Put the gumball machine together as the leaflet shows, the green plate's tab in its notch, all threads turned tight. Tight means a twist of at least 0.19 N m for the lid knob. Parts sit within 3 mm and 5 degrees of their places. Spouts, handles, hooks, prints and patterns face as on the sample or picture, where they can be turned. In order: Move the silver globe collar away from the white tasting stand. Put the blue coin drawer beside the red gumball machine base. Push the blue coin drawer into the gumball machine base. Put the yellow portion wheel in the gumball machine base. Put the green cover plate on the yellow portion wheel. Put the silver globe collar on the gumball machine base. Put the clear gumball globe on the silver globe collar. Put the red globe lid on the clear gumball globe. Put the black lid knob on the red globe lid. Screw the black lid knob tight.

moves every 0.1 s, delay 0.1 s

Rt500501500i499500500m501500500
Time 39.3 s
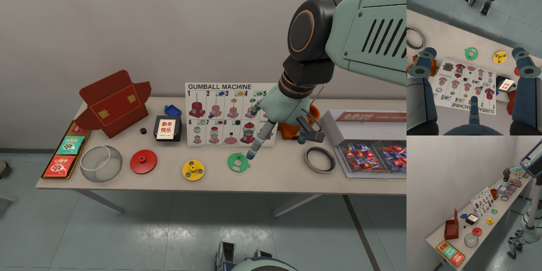C556 R541590309500600500402500521142t500418647i571541647m429541647e553502227

R500494500500503500500t500512500i490494500m510494500
R501486500500507500500
R504477501500511500500t500511499i491495499m509495499
R509471503500515501500t500507499i491495499m509495499
R517471505500518501500t500506500i490495500m510495500
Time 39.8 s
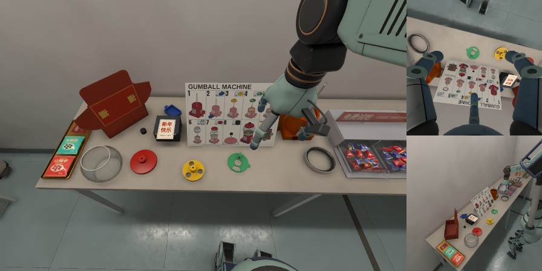C556 R542582310499600500406500533122t500431647i560535647m440535647e553502226

R525476507500519501500t500505500i490494500m510494500
R530484509501519500500t500506500i489494500m511494500
R533492511501518500500t500507500i490494500m510494500
R534498511500518500500t500508500i491494500m509494500
R533502511500518500500t500508500i496497500m504497500
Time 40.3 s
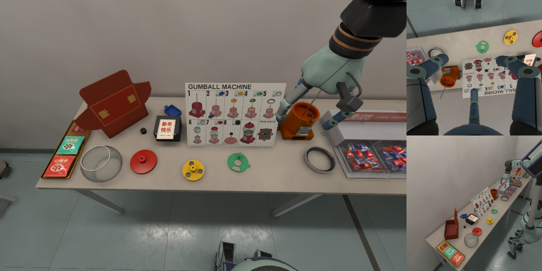C556 R557572315498600501423498564093t500441646i545526647m455526647e553502227

R532504510501518500500t500508500i496498500m504498500
R533506510501519500500t500509500i498499500m502499500
R532509509501518500500t500499500i496498500m504498500
R530513509500518500500t500508499i486492497m514492497
R528517508500519499500t500504499i495497499m505497499
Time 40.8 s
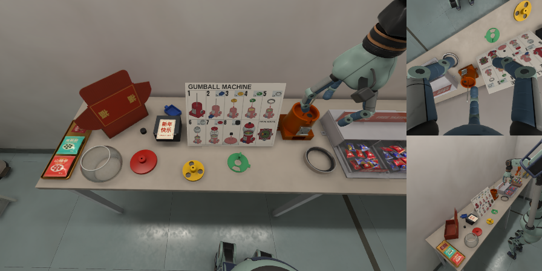C556 R575576320497600503450496587078t500450647i539523647m461523647e554503234

R527520508501519499500t500515498i487493497m513493497
R525523507501518500500t500500501i508504502m492504502
R524525507501518500500
R523526507501518499500m490506502
R522527506501518499500
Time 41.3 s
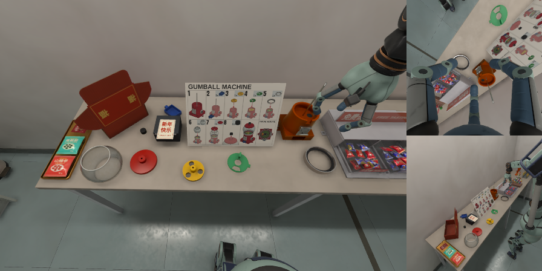C556 R589588324498600504483496599071t500456647i537521647m463521647e558505243

R522530506501519500500
R522532505501519500500
R521532505501518499500
R520532506501518499500
R519534506501518500500
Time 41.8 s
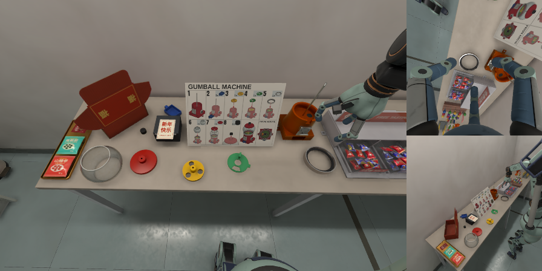C556 R601605327501600505519495598076t500455647i540522647m460523647e563509252

R519535505501518500500
R518536505501519499500
R517534504501519499500
R517535504501518499500
R516535505501518499500
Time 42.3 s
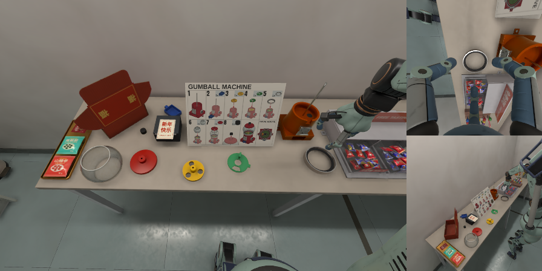C556 R611624330503600506552493585076t500454647i540522647m460523647e571515262

R515535505501519499500
R514535504501518499500
R513536503501518499500
R511535503501518499500
R509535503501518499500
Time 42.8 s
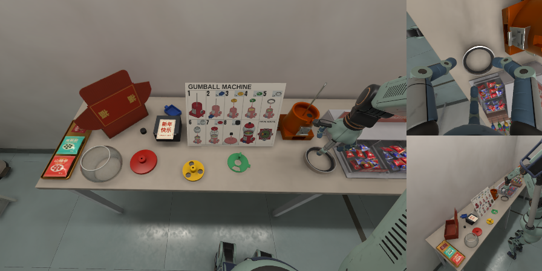C556 R619644332506600505578492562076t500454647i540522647m460523647e578524272

R508535502501518499500
R506535501501518500500
R503533501500518500500
R501528501500515499500
R500521501501510499500
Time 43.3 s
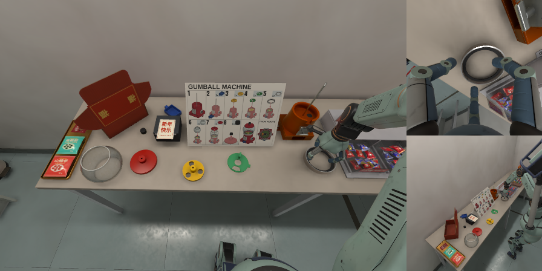C556 R622663333508600503594491532076t500454647i540522647m460523647e584535281

R500512500501506499500
hold
hold
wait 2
Rt500512500i512507500m488507500
Ri511507500m489506500
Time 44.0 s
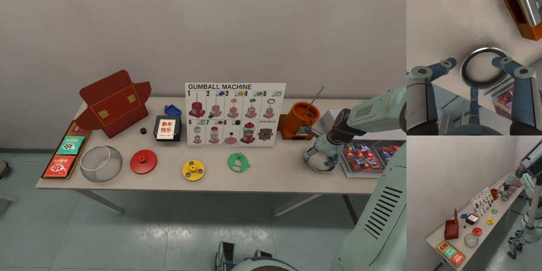C556 R622667333510599503596490525076t500454647i540522647m460523647e585539284

Ri513508499m486508499
Ri513508498m487508498
Ri511507498m489506498
Ri509505499m492505499
Ri506504500m494503500
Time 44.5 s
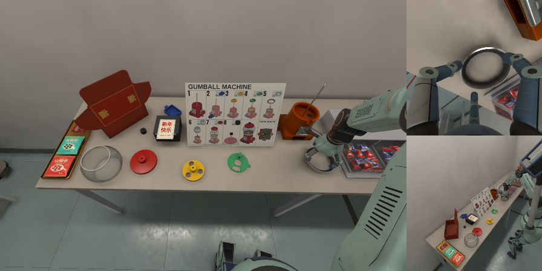C556 R622667333510599503596490525096t500466647i558533646m442534646e585539284

Ri505503500m495503500
Ri505503500m495502500
Ri505503499m495503499
Ri505503499m495503499
Ri505503499m496503499
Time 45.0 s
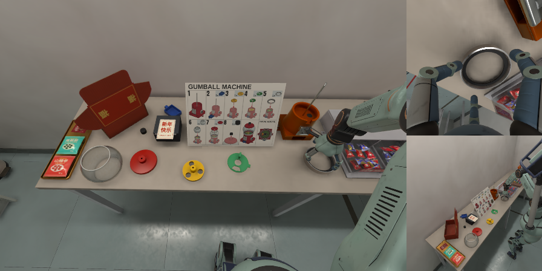C556 R622667333510599503596490525110t500467647i567539645m433538645e585539284

R499502500m497502500
R498510497i504502499m497502500
R497519495499500501500i504502499m497502500
R498523496t500501499i504502499m496502499
R500521498i504502499m496502499
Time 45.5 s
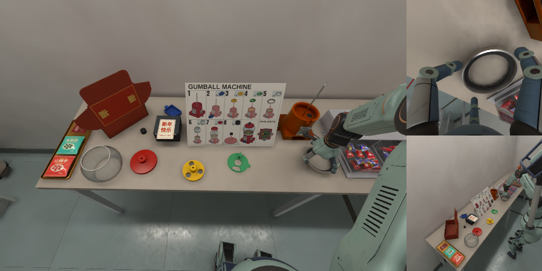C556 R621672332509600502596491525119t500467647i574543644m427542645e586541285

R500512500t500502499i504502499m495502498
Ri504502498m495502498
Rt500501499m496503498
Ri502501499
Rt500506499i494497504m506497504
Ri492496504m508495504
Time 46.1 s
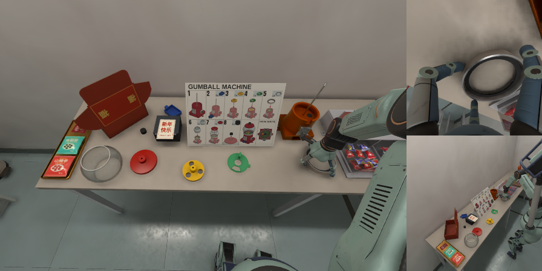C556 R621677332509600502596491525128t500469645i580546642m421546642e588544287

Rt500506499i489494505m510494505
hold
Rt500504498i490494504m508495503
Rt500505497i488494504m511494504
Rt500506497
Rt500507497i489497504m510496504
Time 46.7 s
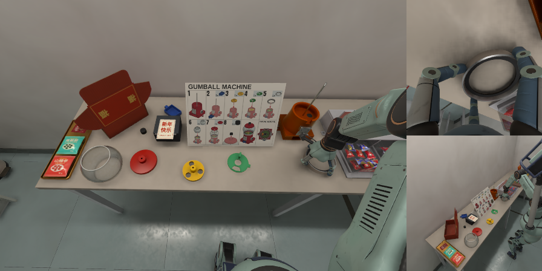C556 R621677332509600502596491525110t500475643i571539646m428540646e588544287

Rt500506498i491499503
Rt500505500
hold
hold
hold
R500489500
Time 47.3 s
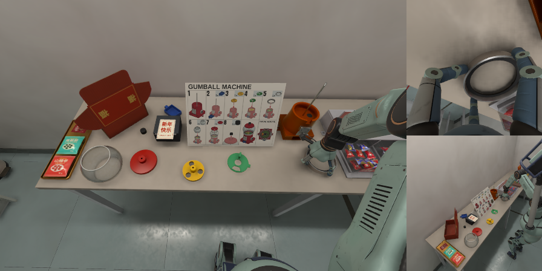C556 R621677332509600502596491525108t500478644i570540647m428540646e588544287

R499477500
R495469499t500492503
R487468498t500492503
R476469498
R474478497t500497501
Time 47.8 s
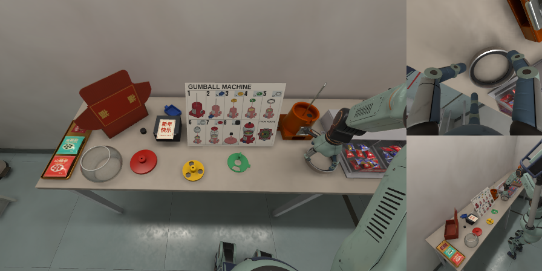C556 R617663331509600502596491525099t500474646i563538649m438537650e583536283

R486490499500500500500
R497498500
hold
R500500500
R501493500
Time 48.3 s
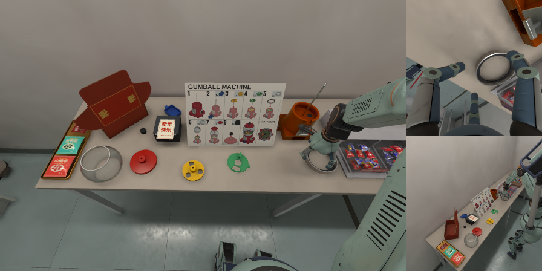C556 R612659330509600502596491525100t500472647i562538649m438536650e578531280

R504483501
R511481502
R519485503
R523496504
R524509503
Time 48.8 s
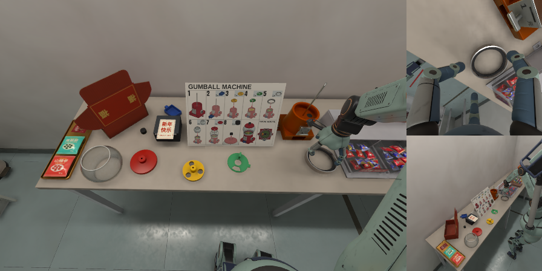C556 R618652332509600503596491525100t500472647i562538649m438536650e579528277

R518522502
R512531502
R505530501
R502524500
R500514500
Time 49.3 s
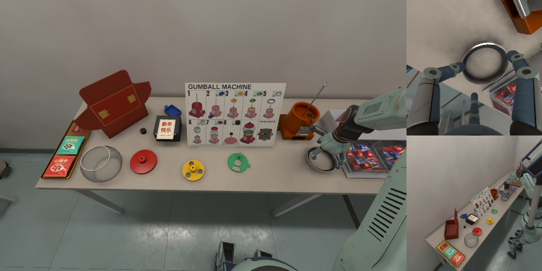C556 R625664332509600502596491525100t500472647i562538649m438536650e586537282

R500505500
hold
hold
Rt500487500i512505496m487507495
Ri514506494m486507494
Ri514506494m486507494
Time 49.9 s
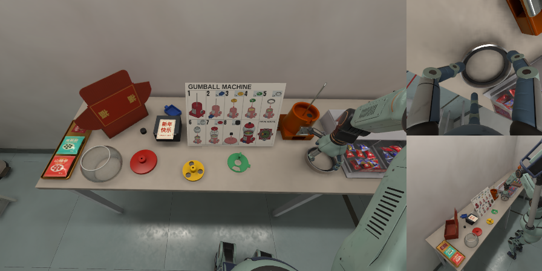C556 R625667332509600502596491525104t500469647i564539649m436537649e587539284

Ri510505495m490505495
hold
Rm497502498
Rt500501499
Rt500503498
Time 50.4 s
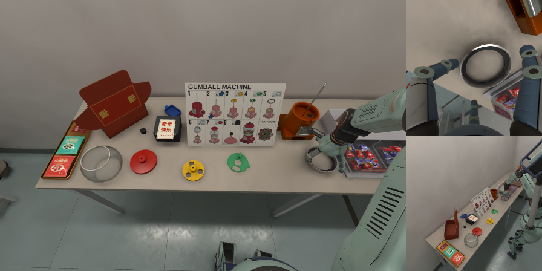C556 R625667332509600502596491525135t500459647i580546642m420546642e587539284

Rt500504498
hold
Rt500502499
hold
R500502500
R500510500
R501520500
R501523500
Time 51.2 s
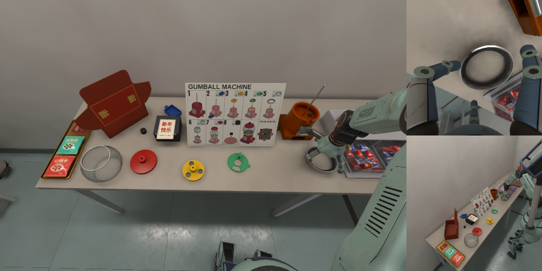C556 R625670333509600502596491525132t500464644i580546642m420546642e587540284

R500519501
R500512500
hold
R500500500
hold
Rt500505500i495497503m506497503
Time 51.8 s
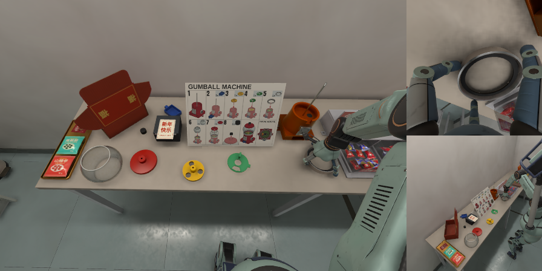C556 R625677333509600502596491525132t500464644i580546642m420546642e589546287

hold
Rt500505500i490494505m510494505
Rt500509498i492495504m509495504
Rt500509497i493496503m508495503
Ri491495503m511495504
Rt500506497i490495504m514494505
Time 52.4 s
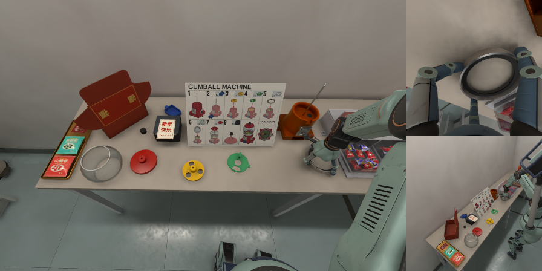C556 R625677333509600502596491525116t500470644i573542645m428541646e589546287

Rt500504497m514494504
Rt500501498m514495504
Rt500498500
Rt500495502i489496504m512496504
hold
Rt500495504
R500498500t500498503
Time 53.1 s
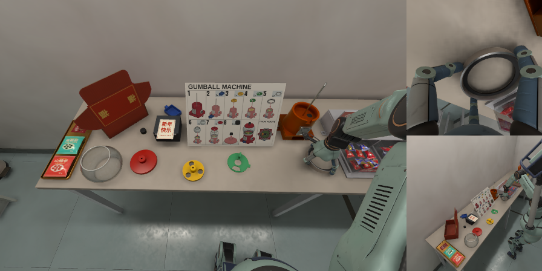C556 R625677333509600502596491525115t500468644i574540645m430539647e589546287

R500488500i489498504
R499476500m511498503
R493468499m510500503
R486466498t500501499i496498501m505499501
R474468496
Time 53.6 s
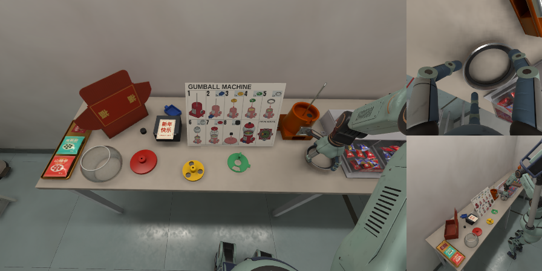C556 R624668333509600503596490525104t500465647i565538649m440536650e587539284

R472476496
R484489498t500499500
Rt500498501
R501501500
hold
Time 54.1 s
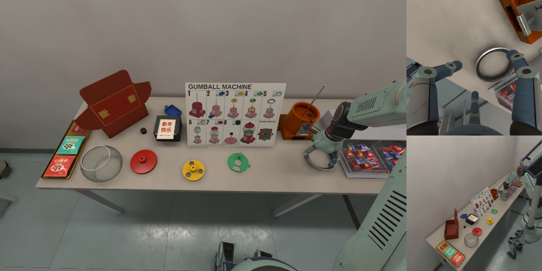C556 R615658331509600503596490525101t500466646i563537649m443536650e580531279

hold
R503488501500500501500t500471500i494496497m500497496
R508478502500500502500t500458500i504502497m490503496
R518478505499500503500t500458499i510505497m486506496
R528485509499500503500i512506499m487507498
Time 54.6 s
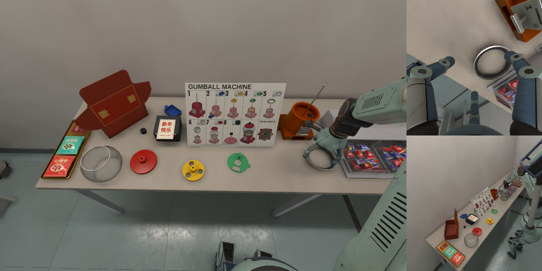C556 R616653331508600502596492525114t500441648i559535648m442534648e580529277

R535499511499500504500
R534514511499500504500
R527529509499500503500
R518538506
R508533503500500500500t500501500
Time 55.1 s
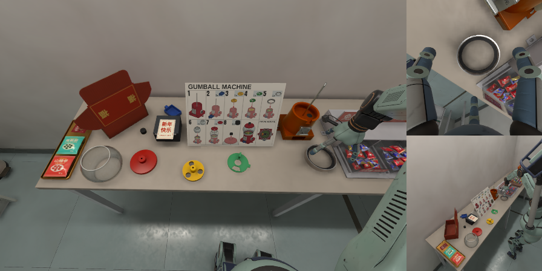C556 R632656337501600500597500525142t500417646i572541647m429541646e591540282

R503523501
R501513500
hold
R499501499
hold
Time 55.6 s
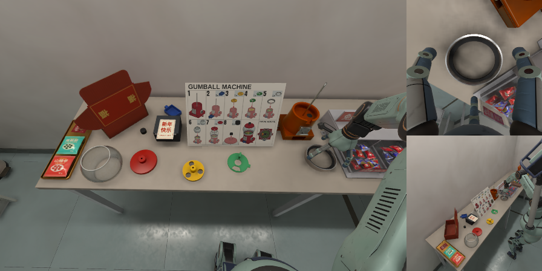C556 R635667337500600500597500525142t500418646i571541647m429541646e594547286

hold
hold
R500511501500500501500
R500521501
R500523500
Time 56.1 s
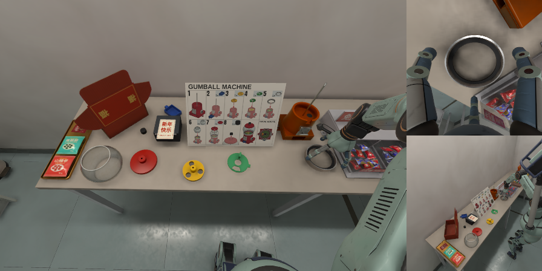C556 R634670338500600500597500525142t500418646i571541647m429541646e595549286

R499521500
R500512500
R500504500
hold
hold
Rt500505500i495498500m505497500
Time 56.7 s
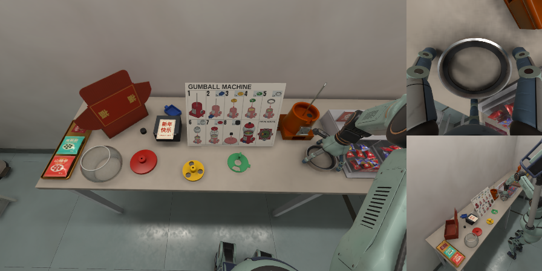C556 R634677337500600500597500525142t500418646i571541647m429541646e596554288

R501500500
Rt500505500i496498500m505497500
Rt500504500i497498500m504498500
Ri496498500m505497500
Rt500503500
Rt500503500i497498500m501499500
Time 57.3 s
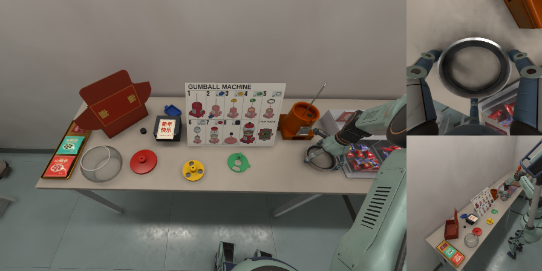C556 R635677337500600500597500525130t500426647i563537647m438536646e596554288

Rt500503500i501500500m499500500
Rt500503501i494497501m507496501
Rt500513503i480489503m522488503
Rt500524502i466481501m535480500
Rt500527502i463479500m538479499
R500498500
R500488500
R499476500500501500500
R494467499500503500500m536479499
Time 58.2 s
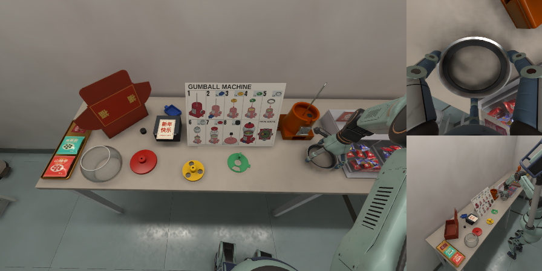C556 R634674337500600500597500525125t500429647i562535647m440535647e596553288

R486464497500504500500
R475467496500504500500
R463472494500505500500
R454478492500506500500
R450485491500506500500
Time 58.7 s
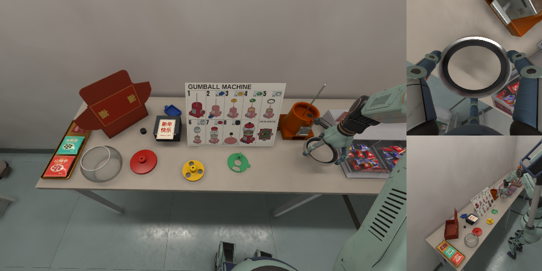C556 R621657335500600501599500517125t500429647i562535647m440535647e587538282

R448495491499506500500
R448505491499507501500
R451517491500507501500
R456526491500506501500
R463534493500505501500
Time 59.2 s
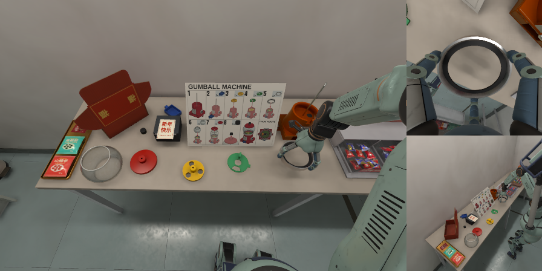C556 R594660330501600500600499504125t500429647i562535647m440535647e574529280

R472538495500504501500
R484533497
R493524499500501500500
R499512499
hold
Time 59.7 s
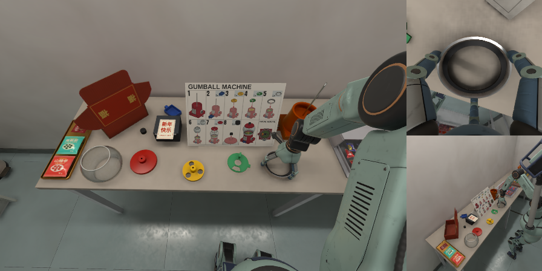C556 R583677328500600500600500499125t500429647i562535647m440534647e571537288

hold
Ri463481500
R500500501t500520502i472486502m527484501
Rt500506501i491495502m509495502
R500500500t500499500i501500500m499501500
Rt500497500i503501500m498502500
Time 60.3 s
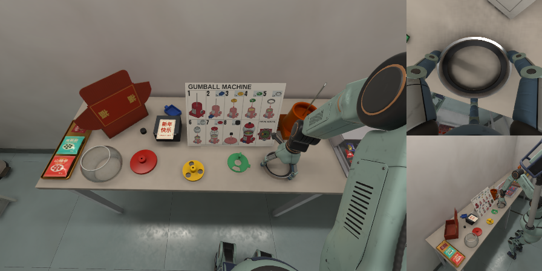C556 R584677328500600500600500499127t500428647i562536647m439535647e571538289

Rt500495500i504502500m496502500
Rt500492500i508505500m490506500
Rt500492500m492505500
Ri504502500m495503500
hold
hold
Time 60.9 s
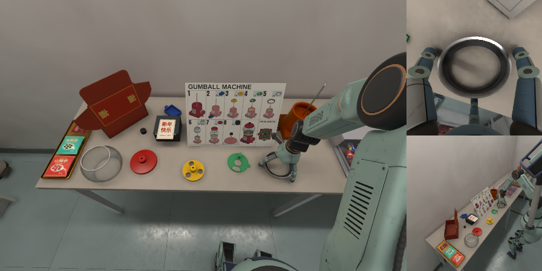C556 R584677328500600500600500499142t500417647i572541647m428541647e571538289

hold
hold
R500488500t500513500i489494500m511494500
R500475500
R499469500t500510499m509495499
R497468500t500506499i492496499m508495499
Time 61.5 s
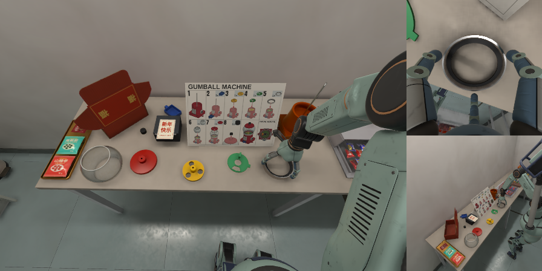C556 R584670328500600500600500499126t500429648i561535648m439536647e570534286

R489463501t500505499i491495499m509495499
R480460501499501500500t500505500i491495500m510494500
R472459500499502499500t500506500i490494500m510494500
R467462501t500507500i490494500m511494500
R462467502500502500500t500508500i490494500m510494500
